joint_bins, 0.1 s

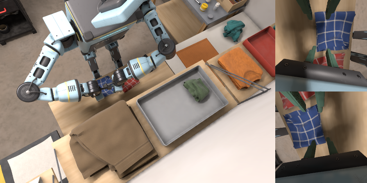R joints 103 59 -104 132 75 -68 -12, 333 -205 818, -6 17 -98, 100 -5 -7, 35. L joints 116 -2 -113 99 -87 58 171, 337 -102 820, -12 -15 -98, -95 31 7, 34. Torso joints 420. Base. Camera 746 -314 1988, -25 27 -93, 53 84 10

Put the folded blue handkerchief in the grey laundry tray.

128 128 128 128 128 128 128 82 128 128 128 128 128 128 128 79 128 128 128 128
